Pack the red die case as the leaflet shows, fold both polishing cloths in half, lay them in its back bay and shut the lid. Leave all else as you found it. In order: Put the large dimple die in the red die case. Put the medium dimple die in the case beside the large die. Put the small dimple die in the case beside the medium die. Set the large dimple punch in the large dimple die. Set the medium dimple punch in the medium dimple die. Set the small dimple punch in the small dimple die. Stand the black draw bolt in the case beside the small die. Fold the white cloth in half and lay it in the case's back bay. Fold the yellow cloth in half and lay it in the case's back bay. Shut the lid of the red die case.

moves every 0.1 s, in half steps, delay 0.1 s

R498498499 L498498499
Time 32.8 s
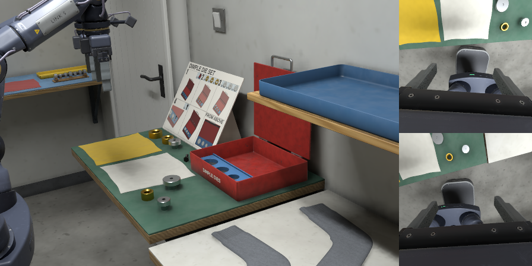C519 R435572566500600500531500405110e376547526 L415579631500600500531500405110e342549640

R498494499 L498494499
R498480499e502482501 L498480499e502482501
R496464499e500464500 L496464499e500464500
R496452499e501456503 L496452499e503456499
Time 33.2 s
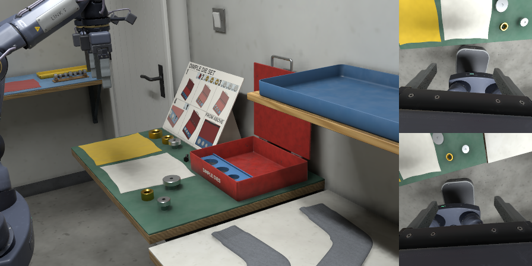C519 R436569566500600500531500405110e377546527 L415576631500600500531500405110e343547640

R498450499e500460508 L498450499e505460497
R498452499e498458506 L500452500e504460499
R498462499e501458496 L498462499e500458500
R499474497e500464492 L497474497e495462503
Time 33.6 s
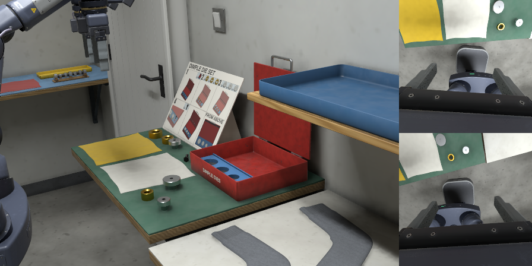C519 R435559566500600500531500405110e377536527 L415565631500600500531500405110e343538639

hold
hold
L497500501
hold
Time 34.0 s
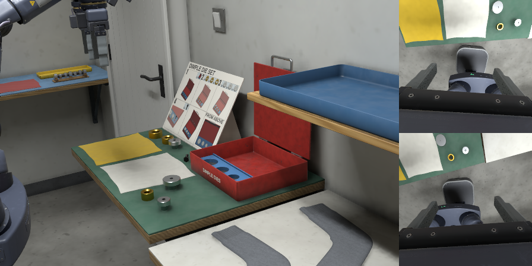C519 R436557566500600500531500405110e376531526 L415564631500600500531500405110e342533640

hold
B503500501
B512499506
B527499514
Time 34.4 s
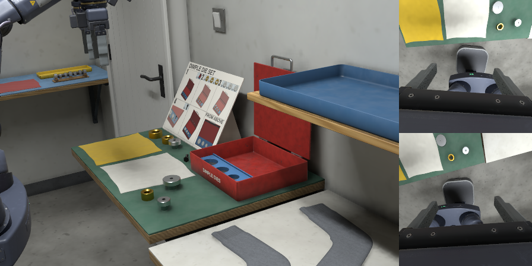C519 R436557566500600500531500405110e377531527 L415563631500600500531500405110e343533640

R504502501 B540498520
B551498525
B557498529
B558498529
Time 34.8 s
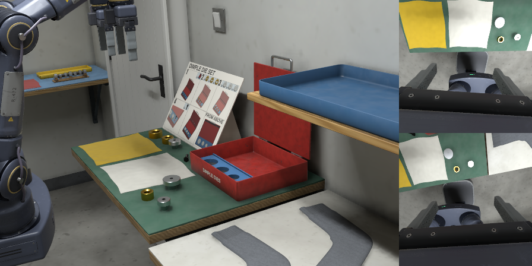C519 R454557579500600500538500407110e395531534 L429564642500600500538500407110e354533645

B557498528
B550498525
B538498520
B526499514
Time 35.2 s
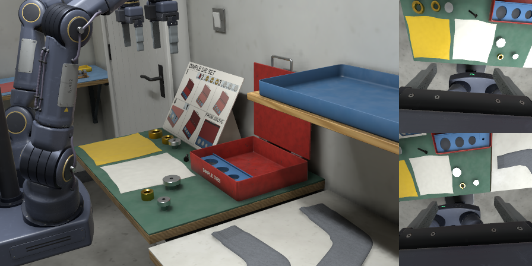C519 R476557597499600500545500411110e421531547 L446564658499600500545500411110e371533655

B513499507
hold
hold
hold
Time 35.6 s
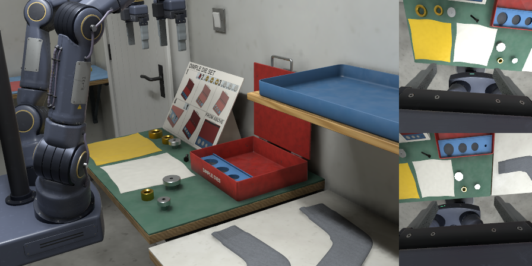C519 R479557600500600500547500412110e428531551 L448563661500600500547500412110e375533658

hold
hold
hold
hold
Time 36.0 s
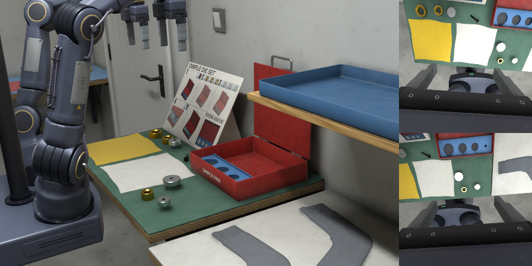C519 R479557601500600500547500412110e428531552 L448564661500600500547500412110e375533658

E500501
E500514
E501540
E502568
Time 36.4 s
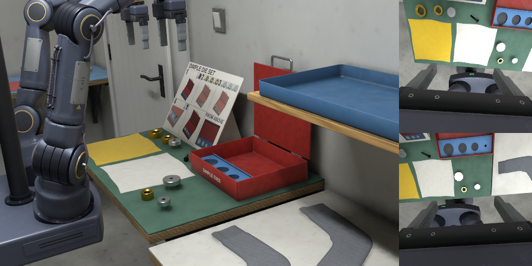C519 R479557601500600500547500412110e428531551 L448564661500600500547500412110e375533658

E503582
E503574
E502548
hold
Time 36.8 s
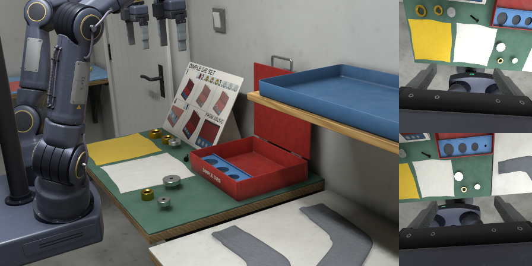C519 R479557601500600500547500412110e428531551 L448564661500600500547500412110e375533658

hold
hold
hold
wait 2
L498514512500500500470
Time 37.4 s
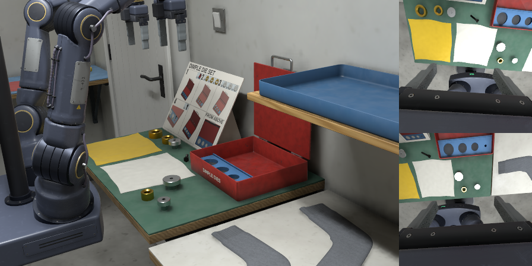C519 R479557601500600500547500412110e428531551 L448564661500600500547500412110e375533658

L498532526
L497552544
L498568555
L498576564
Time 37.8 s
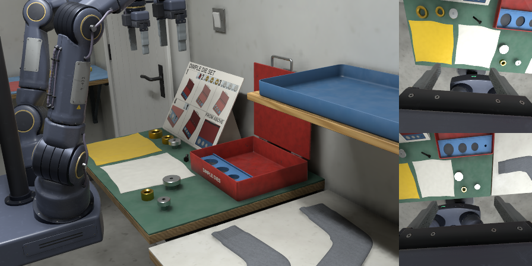C519 R479557601500600500547500412110e428531551 L448570667500600500547500412087e373533660

L497578566
L497576562
L499576563
L498578564
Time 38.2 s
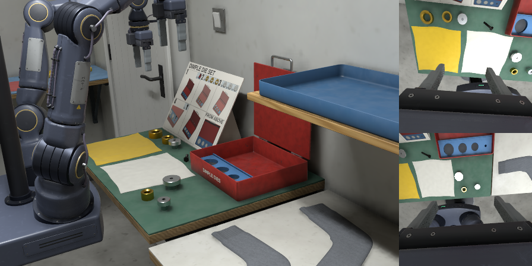C519 R479557601500600500547500412110e428531551 L448588681500600500547500412080e372534663

L498578564
L497578566
L498576564
L498578564
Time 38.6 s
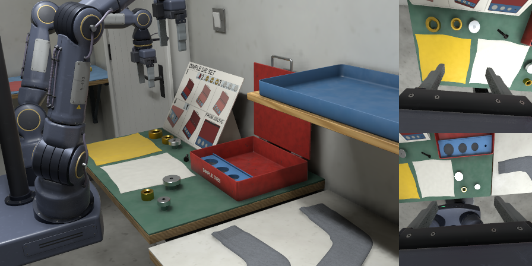C519 R479557601500600500547500412110e428531551 L448605696500600500547500411080e375537668

L498578564
L498578564
L499576563
L496576563
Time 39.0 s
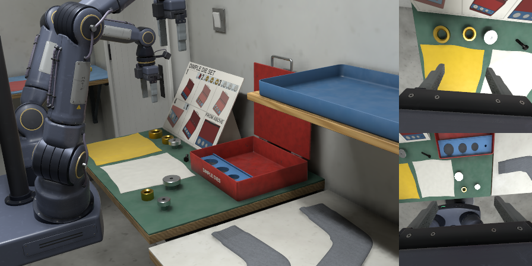C519 R479557601500600500547500412110e428531551 L448623710500600499547500412080e382542674

L498576564
L499574563
L499570558
L497554544
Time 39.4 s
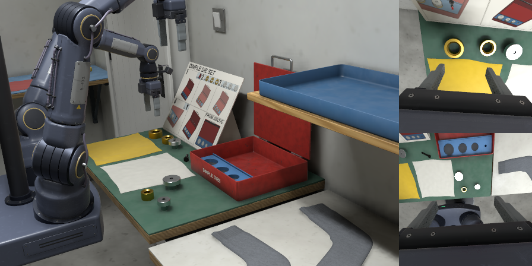C519 R479557601500600500547500412110e428531551 L448640725500600499547500412080e389551683

L499536529
L498514512
L499502502
hold
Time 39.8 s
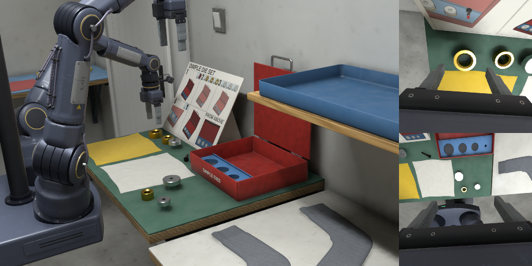C519 R479557601500600500547500412110e428531551 L447650732500600500547500412080e393557688

R499500497
hold
hold
L497496496
hold
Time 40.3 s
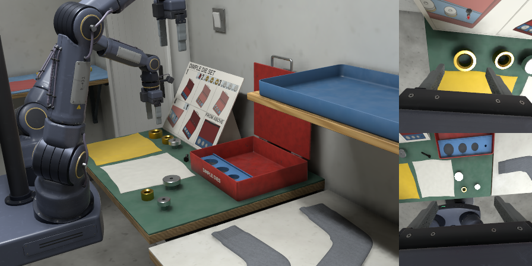C519 R479557601500600500547500412110e428531551 L447649732500600500547500412080e393557687

L497496496
hold
hold
hold
L500518500
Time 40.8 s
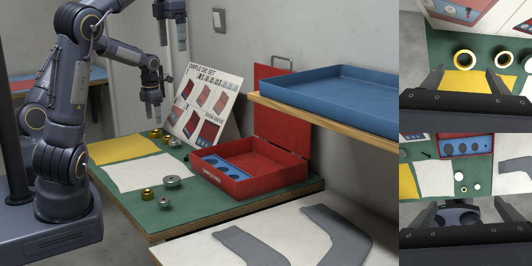C519 R479557601500600500547500412110e428531551 L447649732500600500547500412080e392556687

L499536502
L499542502
L500538500
L499534497
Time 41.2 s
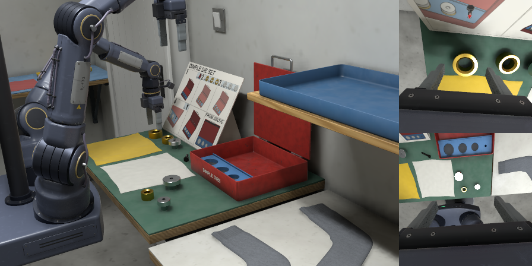C519 R479557601500600500547500412110e428531551 L447657732500600500547500412080e394559689

L498528499501500498460
L498518499501500498460
L499506497500500500460
L499500497
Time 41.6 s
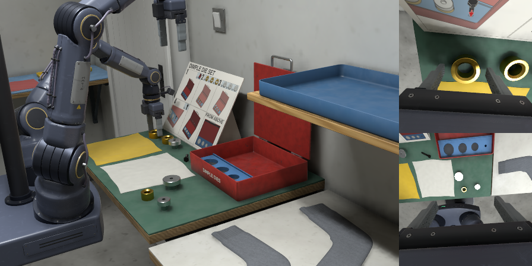C519 R479557601500600500547500412110e428531551 L447662732500600500547500412076e395561690

L501498498500500500460
L499498497500500500460
L499498497500500500490
L499498497500500500490
L499498497500500500490
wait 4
L499476497
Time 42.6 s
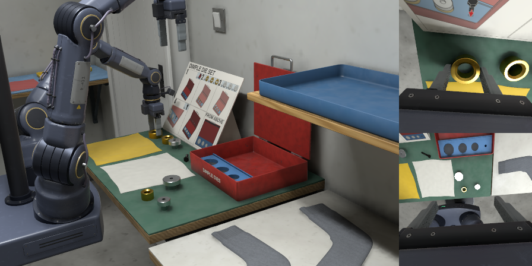C519 R479557601500600500547500412110e428531551 L447662732500600500547500412056e396562690

L499450497
L500418500
L500400496
L508392484
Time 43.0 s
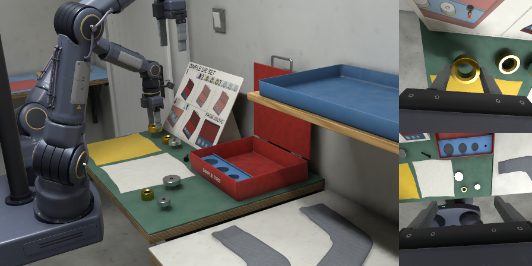C519 R479557601500600500547500412110e428531551 L447653732500600500547500412056e393558688

L517406464
L531436437
L544464417
L550484404
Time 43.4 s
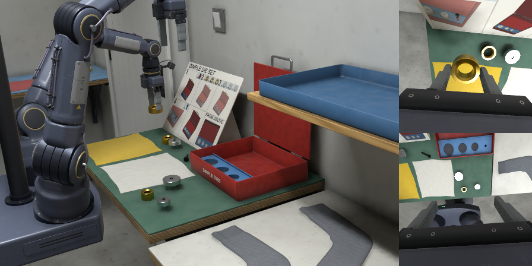C519 R479557601500600500547500412110e428531551 L451634725500600500547500412056e390550682

L549494402
L549496402
L552496401
L550498404
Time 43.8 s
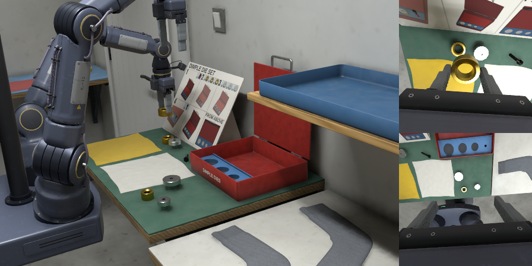C519 R479557601500600500547500412110e428531551 L463632704500600500547500412056e395547674

L550498404
L549496402
L549496402
L550496404
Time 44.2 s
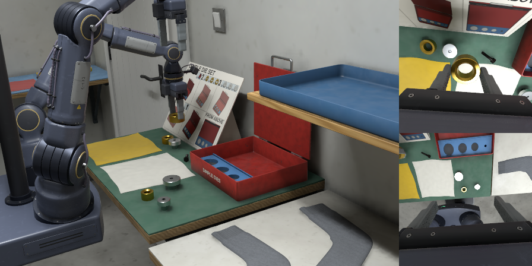C519 R479557601500600500547500412110e428531551 L474632682500600500547500412056e402548666

L551498403
L549498402
L549496403
L549498406
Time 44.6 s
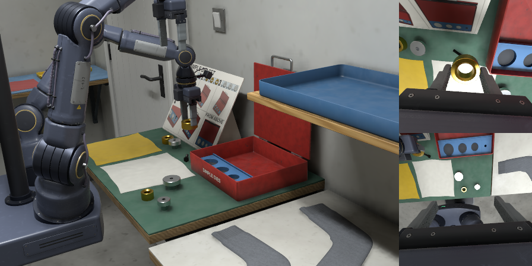C519 R479557601500600500547500412110e428531551 L486632661500600500547500412056e411550657

L549504403
L541520418
L534536432
L522542458
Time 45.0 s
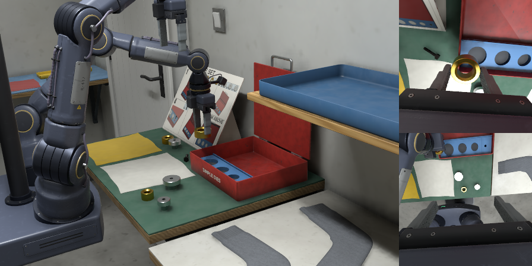C519 R479557600500600500547500412110e428531551 L497634641499600500547500412056e421557647

L509540478
L501520494
L498504499
hold
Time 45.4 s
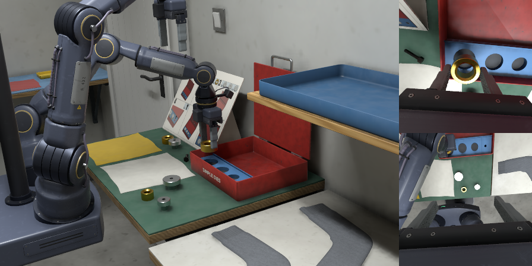C519 R479557600500600500547500412110e428531551 L500643635500600500547500412056e425561643

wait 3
L496496503
hold
L496498503
hold
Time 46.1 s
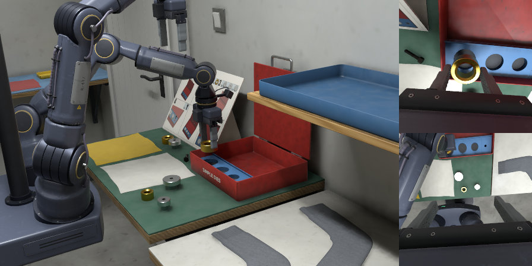C519 R479557600500600500547500412110e428531551 L500643635500600500547500412056e425561644

hold
L496514500
L494534499
L494542499
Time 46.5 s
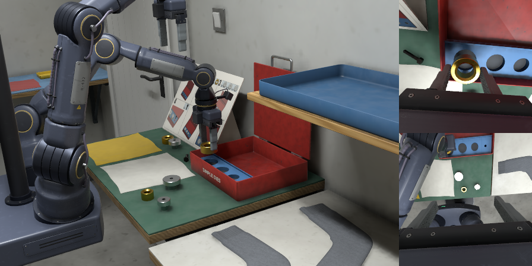C519 R479557600500600500547500412110e428531551 L500645635500600500547500412056e426561644

L496536500
L496530500
L497524501
L498518499
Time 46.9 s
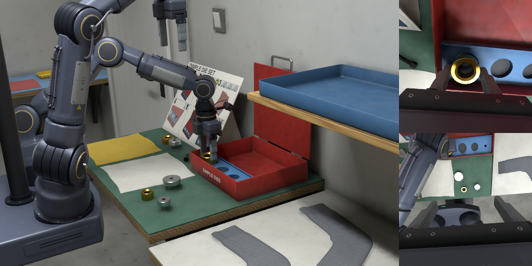C519 R479557600500600500547500412110e428531551 L499654635500600500547500412056e427564644

L498514499
L498508499
L497500501
hold
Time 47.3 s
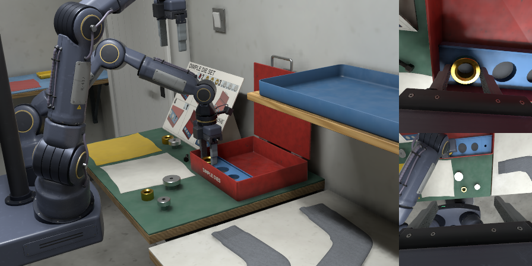C519 R479557600500600500547500412110e428531551 L499657635500600500547500412056e429565644

hold
L498498499501500498510
hold
hold
hold
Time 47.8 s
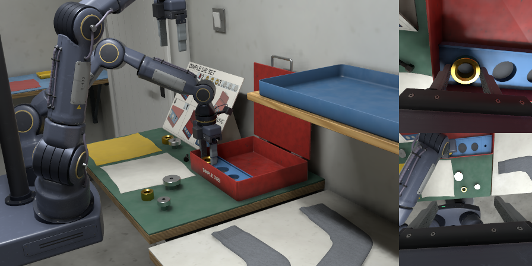C519 R479557600500600500547500412110e428531551 L499657635500600500547500412056e428565644

hold
hold
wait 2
R496514486 L497478501
R493532471 L497454501
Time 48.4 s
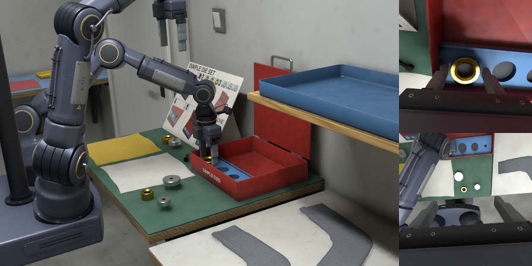C519 R479557600500600500547500412110e428531551 L499657635500600500547500412066e428565644

R489552451 L494432503500502500500
R488568437 L489422517500504500504
R488574433 L476440542500512500500
R488576433 L464466569500518500500
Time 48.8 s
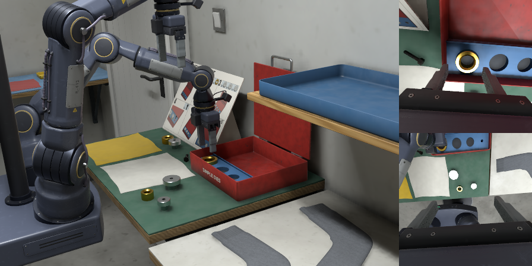C519 R478569591500600500547500412110e424530537 L498643636501600500545500411066e424560645

R488578433 L455486589500522500500
R487578430 L451498597500524500500
R487578430 L449502597500524500500
R487578430 L448502599502524501500
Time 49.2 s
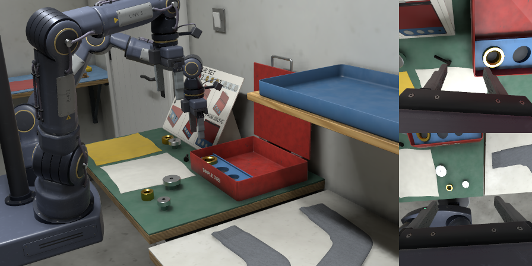C519 R476586575500600500547500412110e420533521 L490639654501600500530500405070e415553655

R488576433 L450502596502524501500
R487578430 L450504600500526500500
R487576430 L451502598500526500500
R488576433e480518460 L450502596500524500500
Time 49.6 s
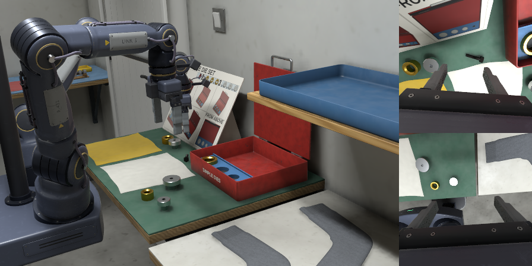C519 R474604560500600500547500412110e415537508 L479640676501600500512500401070e406551667

R488576433 L449504597500524500500
R488570437 L450506596502524501500
R491556448 L452516595502526501500
R494538465 L457528586500524500500
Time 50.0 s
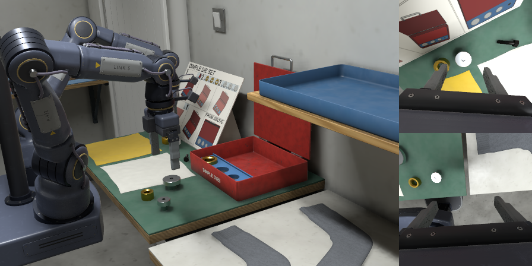C519 R472621545500600500547500412110e411541501 L468641698501600500493500400070e399551677

R495518484 L467532562500518500500
L479530536500512500500
L490518515
hold
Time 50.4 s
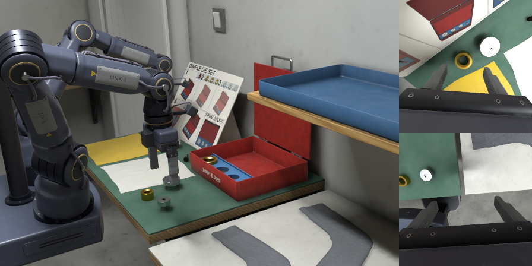C519 R471626541500600500547500412110e409541500 L461648712500600500478500402070e396555684

L498498499
hold
R498498499
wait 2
R496498498 L501500498
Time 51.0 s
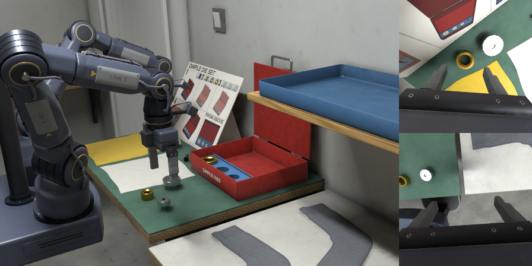C519 R471626541500600500547500412110e409541500 L461649712501600500478500402070e396555684

hold
R498498499
L498498499
hold
L498508499
L497528501502500501500
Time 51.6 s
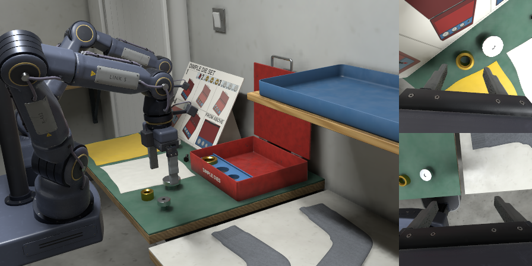C519 R471626540500600500547500412110e409541500 L461649712501600500478500402070e396556684

L496542503
L497542501
L497538501
L498534499
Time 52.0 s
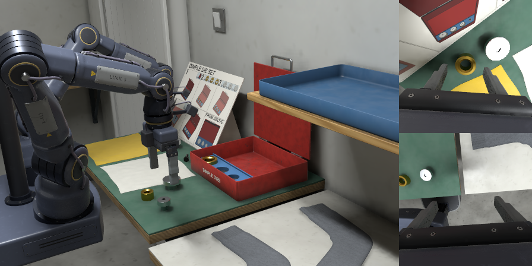C519 R471626540500600500547500412110e409541500 L461657712500600501478501402070e399558685

L498524499500500500460
L498512499500500500460
L498502499500500500460
L498498499
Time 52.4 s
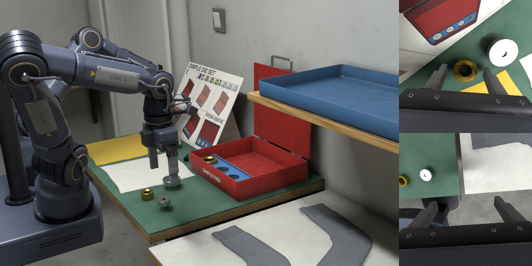C519 R471626540500600500547500412110e409541500 L461662713500600501478500402070e401561686

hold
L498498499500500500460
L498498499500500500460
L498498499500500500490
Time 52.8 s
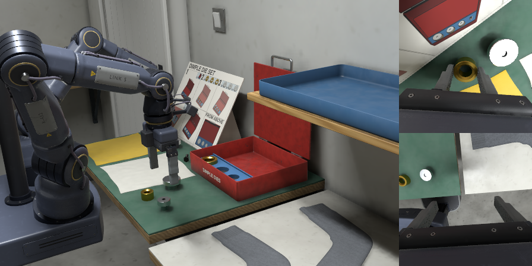C519 R471626540500600500547500412110e409541500 L461662712500600501478500402045e401561686

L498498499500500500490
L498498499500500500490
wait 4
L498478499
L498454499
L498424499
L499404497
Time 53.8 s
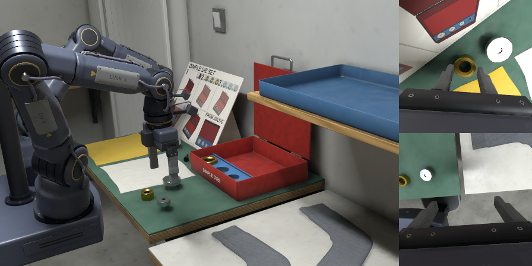C519 R471626540500600500547500412110e409541500 L461656712499600501478500402045e399559685

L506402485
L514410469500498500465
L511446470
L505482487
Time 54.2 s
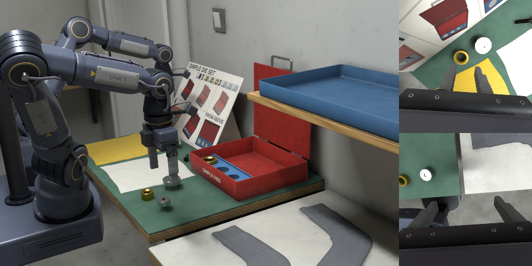C519 R471626540500600500547500412110e409541500 L463636708500600501479501402035e395552680

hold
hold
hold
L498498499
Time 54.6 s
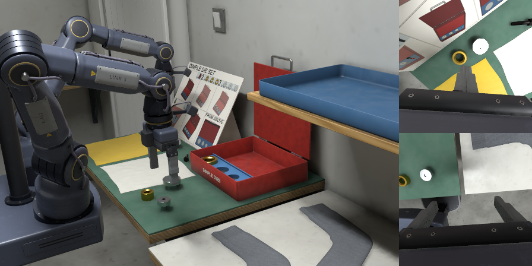C519 R471626540500600500547500412110e409541500 L463635707500600501479501402000e395551679

L496506503500500500540
L495518506500500500540
L491536513500500500540
L487552520500502500540
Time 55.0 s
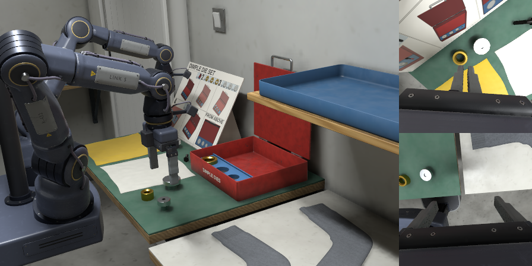C519 R471626540500600500547500412110e409541500 L463638708500600501479500402015e395552680

L487552520498502499540
L489540517498500499534
L494522508
L496508503
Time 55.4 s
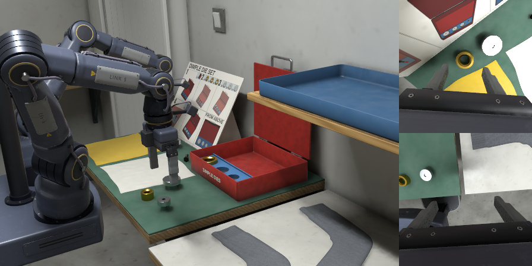C519 R471626541500600500547500412110e409541500 L461648713500600500478499402070e396555684

hold
hold
L500518500501500498500
L500536500
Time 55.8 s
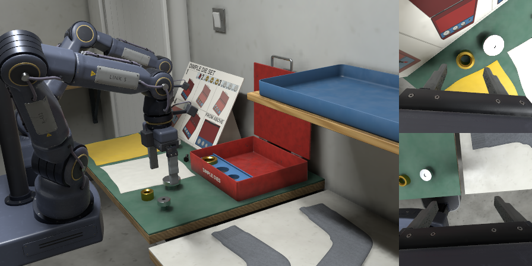C519 R471626540500600500547500412110e409541500 L461649713500600500478500402070e396556684

L500542500
L500540500
L498538499
L497530501503500499460
